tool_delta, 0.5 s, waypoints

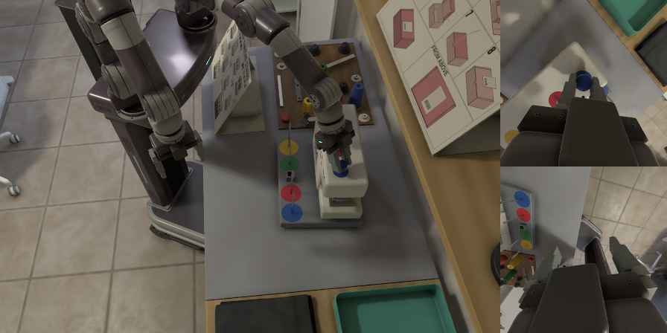R -214 848 577, 0 100 0, -89 0 -46, 94. L 206 946 628, 27 91 -32, -77 1 -63, 29. Base. Camera 1226, -4 83 55, 100 5 0

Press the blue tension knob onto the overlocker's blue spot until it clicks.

R500500500 L495500512500500500489 B500500500
